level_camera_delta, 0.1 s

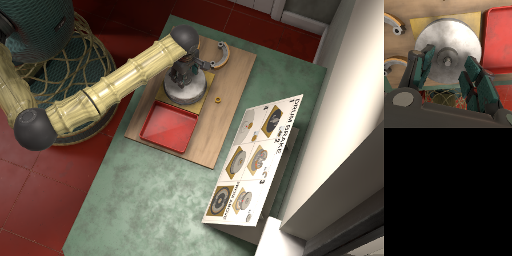R -10 1634 772, 0 100 0, -68 0 -73, 55. Camera 1766, 1 94 34, 100 -1 0

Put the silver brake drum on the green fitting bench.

R500517501500500500500
